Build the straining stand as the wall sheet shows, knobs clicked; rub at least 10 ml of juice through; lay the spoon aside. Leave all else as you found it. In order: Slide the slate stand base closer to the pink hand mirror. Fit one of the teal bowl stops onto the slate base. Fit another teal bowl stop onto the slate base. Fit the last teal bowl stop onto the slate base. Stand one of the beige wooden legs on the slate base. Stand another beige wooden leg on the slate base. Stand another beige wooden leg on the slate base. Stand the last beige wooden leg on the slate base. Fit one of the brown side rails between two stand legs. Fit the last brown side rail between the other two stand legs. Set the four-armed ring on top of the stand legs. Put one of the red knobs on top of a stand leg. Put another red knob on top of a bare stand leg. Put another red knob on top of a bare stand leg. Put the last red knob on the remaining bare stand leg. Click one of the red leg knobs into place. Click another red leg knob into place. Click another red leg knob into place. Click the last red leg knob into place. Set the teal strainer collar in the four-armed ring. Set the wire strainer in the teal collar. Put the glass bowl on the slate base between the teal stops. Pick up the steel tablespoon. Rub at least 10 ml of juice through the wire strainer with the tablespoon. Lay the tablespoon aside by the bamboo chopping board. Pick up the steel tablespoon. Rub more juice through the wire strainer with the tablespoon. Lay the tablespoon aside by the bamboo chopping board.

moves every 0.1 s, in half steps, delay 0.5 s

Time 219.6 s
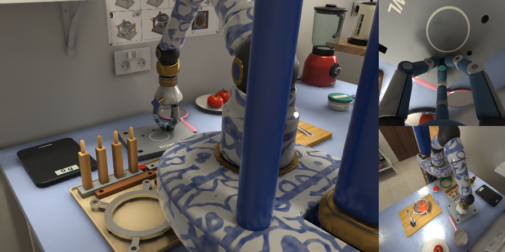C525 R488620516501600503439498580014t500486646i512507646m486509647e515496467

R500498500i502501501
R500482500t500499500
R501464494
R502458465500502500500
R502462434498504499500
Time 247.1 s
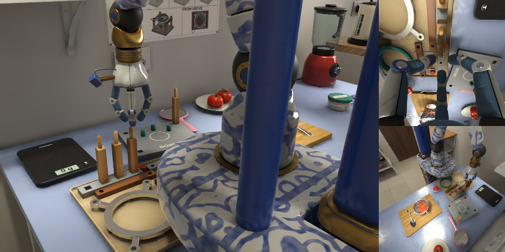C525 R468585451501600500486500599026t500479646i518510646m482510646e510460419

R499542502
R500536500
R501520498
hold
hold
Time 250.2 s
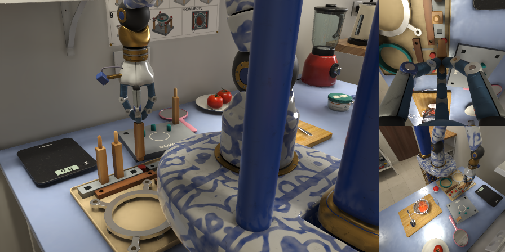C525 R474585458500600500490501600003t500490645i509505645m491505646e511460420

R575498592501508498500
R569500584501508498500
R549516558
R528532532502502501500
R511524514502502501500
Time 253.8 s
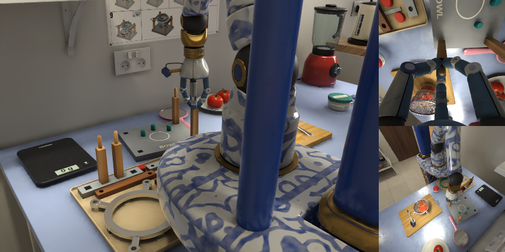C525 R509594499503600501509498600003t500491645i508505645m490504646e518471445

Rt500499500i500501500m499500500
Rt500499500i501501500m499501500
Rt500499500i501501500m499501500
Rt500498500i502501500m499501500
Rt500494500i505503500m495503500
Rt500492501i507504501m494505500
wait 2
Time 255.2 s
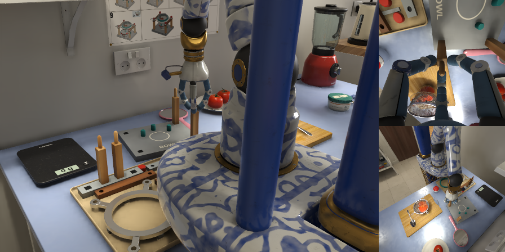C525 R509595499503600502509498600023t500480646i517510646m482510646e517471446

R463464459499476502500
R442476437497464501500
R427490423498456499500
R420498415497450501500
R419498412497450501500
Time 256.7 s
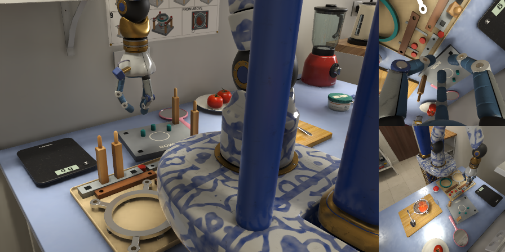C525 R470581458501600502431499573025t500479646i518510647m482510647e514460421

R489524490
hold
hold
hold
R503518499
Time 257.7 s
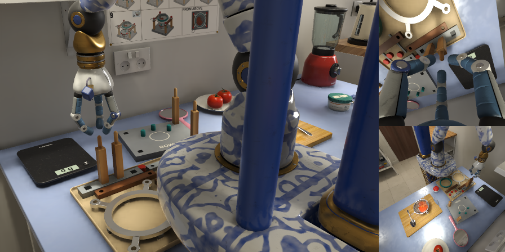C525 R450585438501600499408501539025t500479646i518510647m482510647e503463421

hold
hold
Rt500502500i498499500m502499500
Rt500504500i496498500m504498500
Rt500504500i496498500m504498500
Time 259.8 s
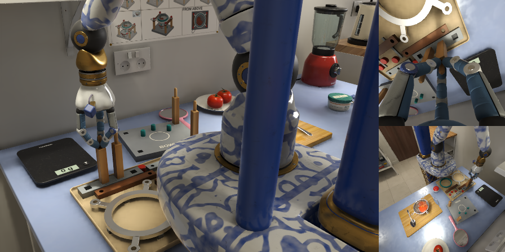C525 R451594437501600499408501540003t500490646i509504646m491505646e498467424

R500396500500500500500
R501388503
R508392515
R519410534500502500500
R531470558498506499500
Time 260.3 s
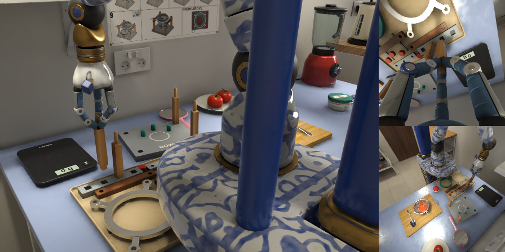C525 R451579437501600500408501540003t500490646i509504646m491505646e505462419

R539534578498510499500
R541570583501510498500
R543578580501510498500
R542578577500510500500
R540578576500510500500
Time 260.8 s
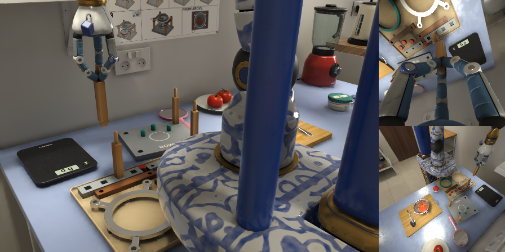C525 R453552442500600500409500541003t500490646i509504646m491505646e519456409

R537576573502508501500
R535574565502508501500
R523564543
R512552522
R504528506
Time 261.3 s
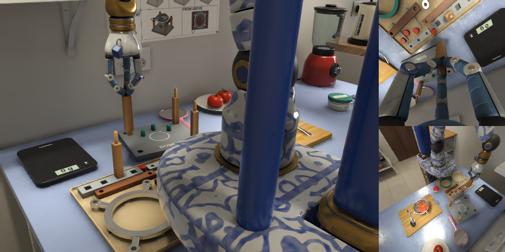C525 R465572464500600498413501549003t500490646i509504646m491505646e515459421

hold
R500500500
hold
Re506502505
Re522504518
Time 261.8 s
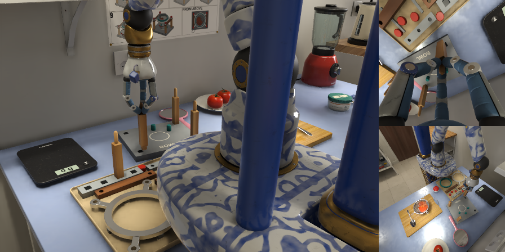C525 R472589476500600498415501553003t500490646i509504646m491505646e510467436

Re536506531
Re542510537
R500500500e545514539
Re548520542
Ri474487481m525487481e551524546
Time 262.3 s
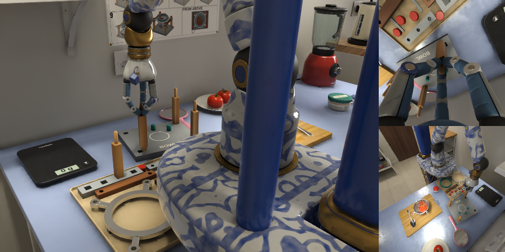C525 R471589476500600499415501553003t500490646i509504646m491505646e510467436

Re553530547
Re553536549
Re554544552
Re555556555
R501500498e557568556
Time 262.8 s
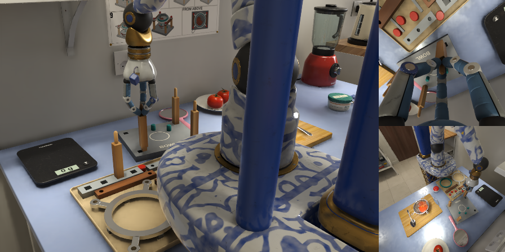C525 R472589476501600499415501553003t500490646i509504646m491505646e522471446

Re555578555
Re549590554
R500500500e544602551
Re533612546
R500500500498502499500e525620539
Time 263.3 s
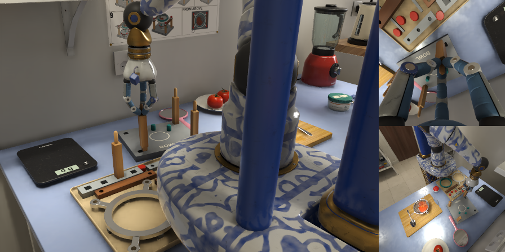C525 R472589476500600499415501553003t500490645i509505646m491505646e537482460

Re515604528
R500502500
Re498514504
hold
hold
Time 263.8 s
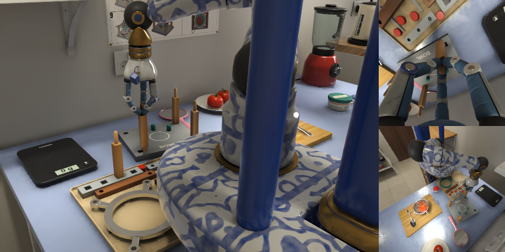C525 R472589476500600499415501553003t500490645i509505646m491505646e551508474

R489502517502498501500
R480502535
R476504544499498502500e477512506
R474504547501498503500e477516506
R476504544i474487480
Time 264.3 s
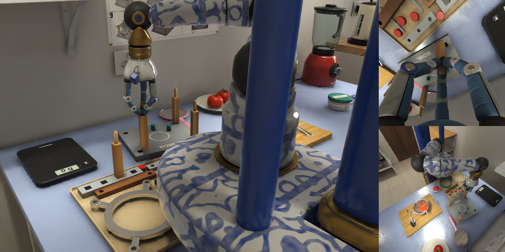C525 R472589476500600498415501553003t500490645i509505646m491505646e552522478

R480504535501498503500
R487502521
hold
hold
hold
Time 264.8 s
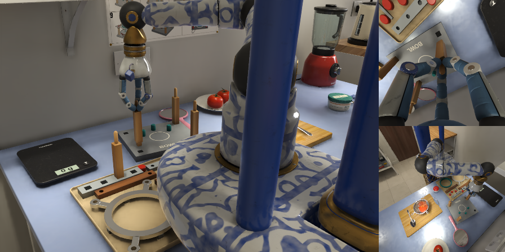C525 R466590486499600499415500552003t500490645i509505646m491505646e548524479

R489498517
R479498537
R475500546e469512504
R475500546
R473500545
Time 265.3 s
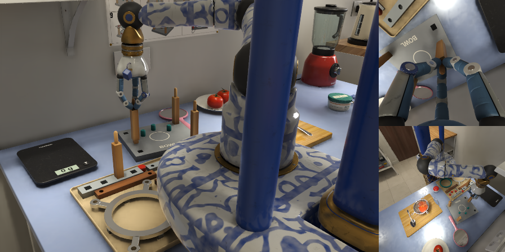C525 R464591490498600499414499551003t500490645i508505646m491505646e545524479

R472500546
R476500544
R479498537
R486498522e480506499
Re493508501
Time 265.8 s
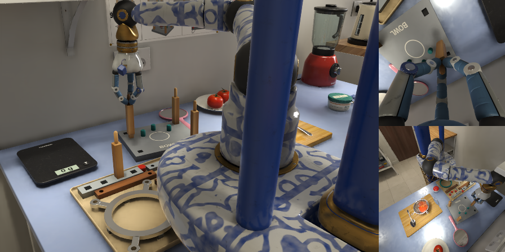C525 R458591501498600498414499551003t500490645i508505646m491505646e538526480

Rt500518489m526488481
hold
R501500498502502501500
R503506499502508501500
R502510501502512501500
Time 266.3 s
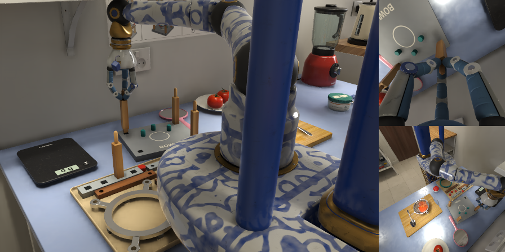C525 R452591510498600498414499551003t500490645i508505646m491505646e529527480

R502514501502508501500
R500516500
R500518500
R500518500
hold
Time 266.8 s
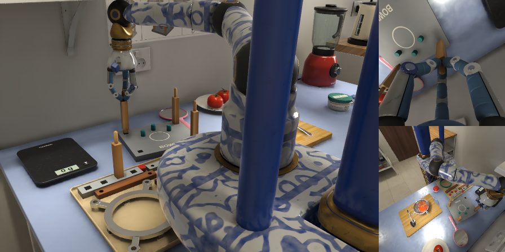C525 R453592510498600500416498555003t500490645i509505646m492505646e530527480

R501504498
hold
hold
Rt500514492i479490486m520490487
Rt500505498i492496496m507496496
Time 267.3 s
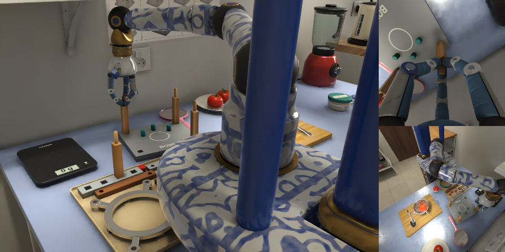C525 R453596510497600500417498556003t500491645i509505646m492505646e530529480

Rt500499500i501500500m499500500
Rt500499500i501500500m499500500
Rt500498500i501501500m499501500
Rt500498500i501501500m499501500
Rt500494500i505503499m494503500
Rt500487500i510506499m489506500
Rt500491501i508505500m487507501
Rm489506501
R502498501m492505500
R504484497m495503500
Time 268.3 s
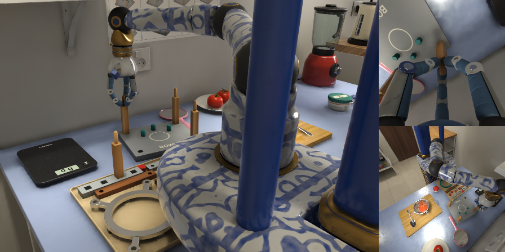C525 R453596510497600500417498556008t500488646i511506647m490506646e530529480

R511472492m500500501
R531478480m504498501e536488500
R548490462m505497500e558494500
R553496444e566492498
R548496428e564488494
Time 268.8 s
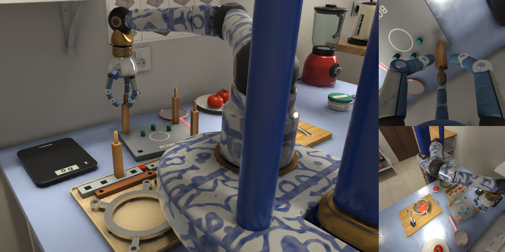C525 R453596510498600500417498556032t500477647i520512647m477513646e530529480

R542494412e558486491
R537490400e543482490
R523484393497490496500e521482493
R506480391498478495500e499482497
R492478391498474495500e473480500
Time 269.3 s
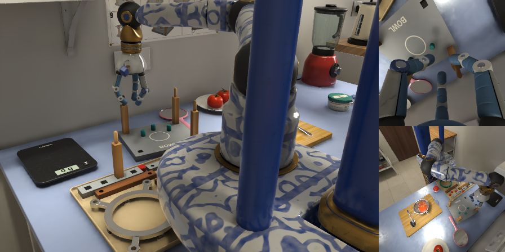C525 R462592501497600501417497556031t500477647i520512647m479512647e542526480

R483480393498474495500e456482502
R470488395497484496500e440486503
R460496401e428488501
R461500418e428494500
R468502439
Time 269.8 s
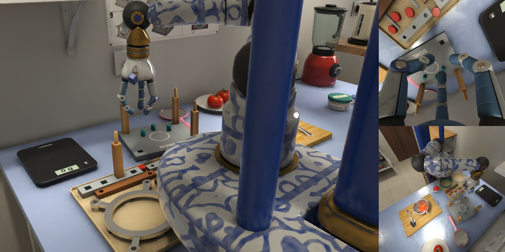C525 R469588474499600501413498550030t500477647i520512647m479512646e551521478

R482500469
hold
hold
hold
R500518500
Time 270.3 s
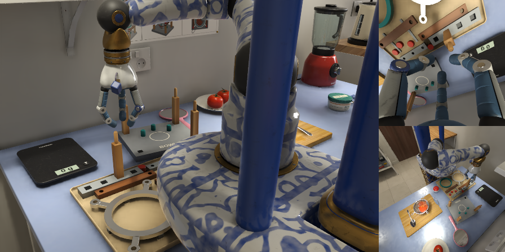C525 R461586448501600501408501539030t500477647i520512647m480512646e535516478

R498534499
R499538497e491524504
R501536498
R502522501
R500506500
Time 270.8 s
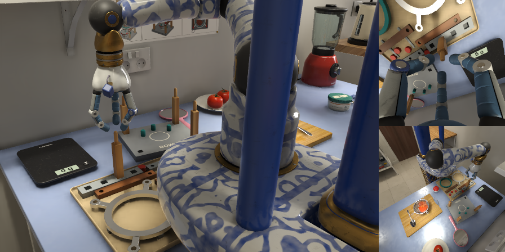C525 R459586444501600501408501539030t500477647i520512647m480512646e532516478

hold
hold
Rt500503500i498498500m502499500
Rt500506500i496497500m504498500
Ri496497500m504498500
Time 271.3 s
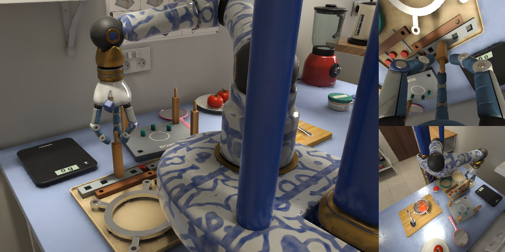C525 R459594444501600500408501539030t500477647i520512647m480512646e530521479

Rt500506500i495498500m504498500
Rt500506500i495498500m504498500
Rt500506500i495497500m504498500
Rt500506500i495497500m504497500
Rt500506500i495497500m504497500
Rt500506500i495497500m504497500
Rt500502499i498499499m502499499
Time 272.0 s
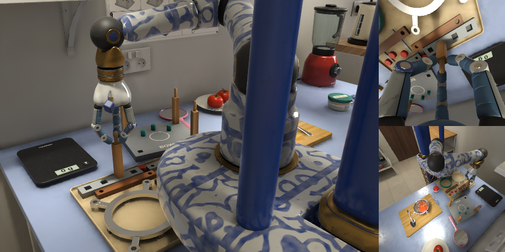C525 R459594444501600500408501539020t500483647i516509647m483510646e530521479

Rt500509494i488493492m511494493
Rt500516489i479488484m521488485
R500498500t500521486i474485479m526485480
R500482500t500519487i475486480m525486481
R500466500t500519488
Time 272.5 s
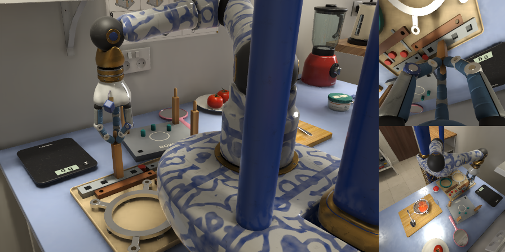C525 R459594444501600500408501539006t500492648i510506648m488507647e530520479

R501458498i475487481
R502460505t500518489e504486496
R507466530500502500500e521492497
R516476557500508500500e538496499
R523496583501512498500e553504502
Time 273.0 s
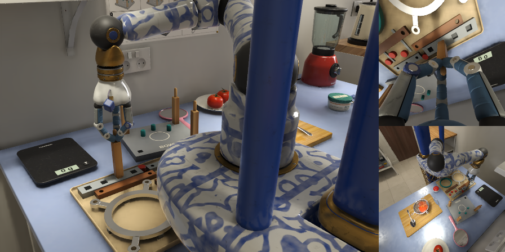C525 R459593444501600501408500539002t500494645i508504646m489506646e531520479

R525516600500512500500e553518502
R526524603500512500500e548522502
R526524594502512501500i475489481e536520500
R520520575503510499500e527514500
R515514555503508499500
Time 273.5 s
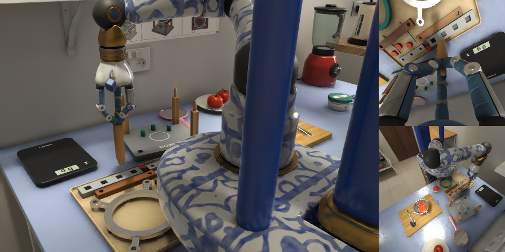C525 R461583450501600501409501541002t500494645i508504646m489506646e536516478

R508506529
hold
hold
hold
hold
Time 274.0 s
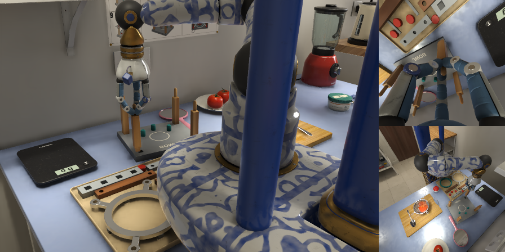C525 R468589475501600500414501551002t500494645i508504646m489506646e548521478

R500500500
R501504498502498501500i474490482m526486481
R504512496504494504500
R504516496504494504500
R502516496502496501500
R498518499
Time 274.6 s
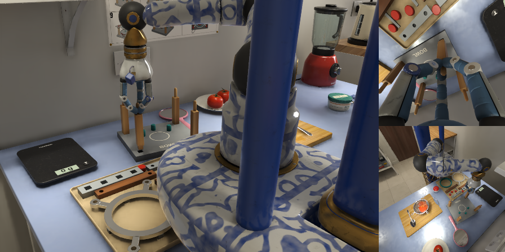C525 R469589479501600501415501553002t500494645i508504646m489506646e549521478

R500522500500500500500
R502524501
Ri479484482m522490484
R501502498t500514491
R500502500t500497503i501495502m502502502e502508501
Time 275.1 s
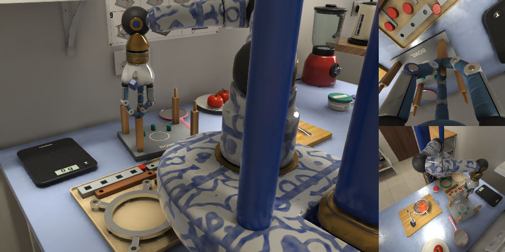C525 R469592478499600503413497549002t500494645i508505646m489506646e550522478

hold
Ri499495501m504502501
Ri497496500m506500500
Rm506498499
Rt500493499i506503500m495505500
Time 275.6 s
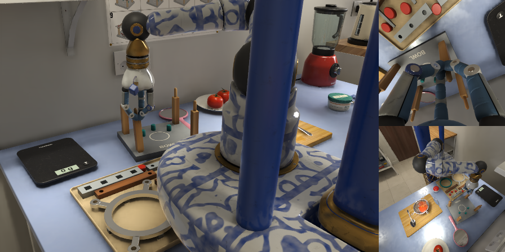C525 R469595478499600504413497549000t500498643i504507645m491502644e550523478

Rt500493499i505504500m495505500
Rt500493499i505505500m495505500
Rt500492499i505505500m495505500
Rt500491499m495504499
Rt500489500i506503499m495504499
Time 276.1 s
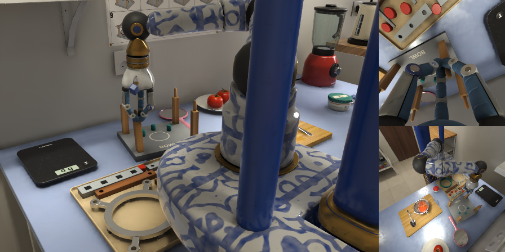C525 R469595478499600504413497549000t500493647i506504648m491503648e551524478

Rt500487501i506502499m494503499
Rt500486501i508503500m492503500
Rt500487501i509504502m494502501
Rm497501501
hold
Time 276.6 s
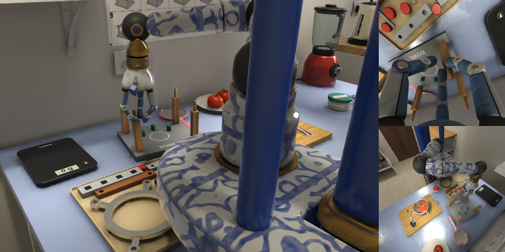C525 R469596478499600503413497549019t500480645i511509646m485510646e551524478

Rt500498500i501500500
hold
hold
hold
hold
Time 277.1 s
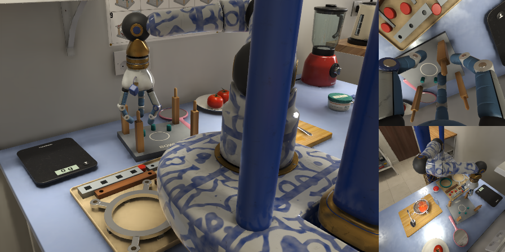C525 R469596478499600503413497549044t500462647i522513647m477513647e551524478

hold
hold
hold
hold
hold
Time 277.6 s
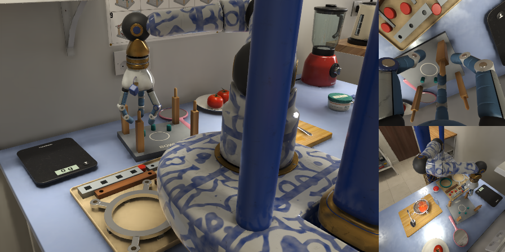C525 R469596478499600503413497549045t500460647i522513647m477513647e551524478

hold
hold
hold
hold
hold
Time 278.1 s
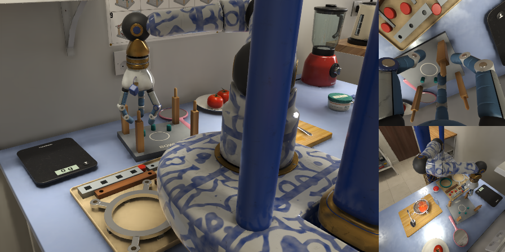C525 R469596478499600503413497549045t500460647i522513647m477513647e551524478

R500482500
R500464500
R500458500
R500460496e502484496
R499468470500506500500e495486497
R497482440498512499500e492484498
R494504419498516499500e484490501
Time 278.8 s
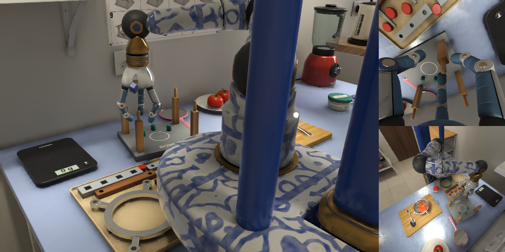C525 R469593478499600503413497549045t500460647i522513647m477513647e551523478

R491524411498518499500e471498503
R479532409496518498500e450502506
R462534416496520498500e429504507
R442534433498520499500e412512505
R426536447497520501500e403520500
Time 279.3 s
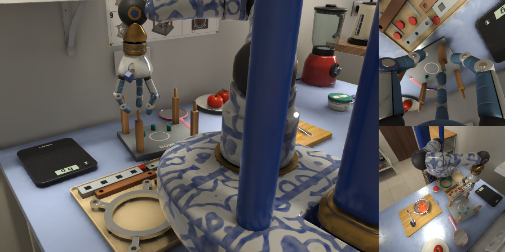C525 R469585469499600503416497555045t500460647i522513647m477513647e550518477

R416538462497522501500e403526496
R415544473497522501500e406534491
R429560480497514501500e427538490
R448572487499506502500e445542490
R472568493e467542494
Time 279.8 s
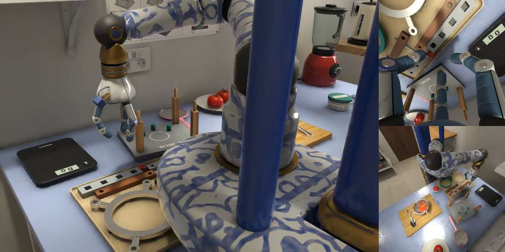C525 R458594447501600502428499569045t500460647i522513647m477513647e533518479

R487554498e485532499
R497530501e497518501
hold
hold
hold
